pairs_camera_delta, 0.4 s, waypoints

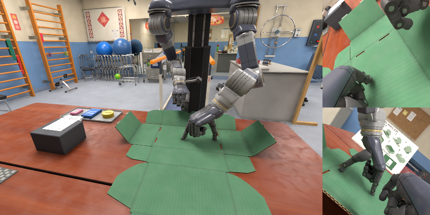R 106 22 691, 1 100 -7, -2 -7 -100, 30, tips 16 16 107, 16 78 108, 6 44 74, -10 40 66, -21 39 59. L 142 113 576, 4 93 36, 100 -2 -6, 69, tips 15 8 123, 15 -108 123, 6 -44 74, -10 -40 66, -22 -39 60. Base. Camera 1052, -2 -93 -38

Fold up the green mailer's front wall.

R: position x=-15 y=+2 z=-53 rotation rx=+9.5 ry=-0.2 rz=+0.1 grip=-4 thumb thumb_x=-2 thumb_y=+3 thumb_z=-2 index index_x=+0 index_y=+0 index_z=+0 middle middle_x=+0 middle_y=+0 middle_z=+0 ring ring_x=+0 ring_y=+0 ring_z=+0 little little_x=+0 little_y=+0 little_z=+0 | L: position x=+4 y=+13 z=+10 rotation rx=+1.1 ry=+0.9 rz=-1.3 grip=-3 thumb thumb_x=+4 thumb_y=-1 thumb_z=+0 index index_x=+4 index_y=+1 index_z=+0 middle middle_x=+0 middle_y=+0 middle_z=-1 ring ring_x=+0 ring_y=+0 ring_z=+0 little little_x=+0 little_y=+0 little_z=+0 | base forward=+0 left=+0 turn_left=+0.0
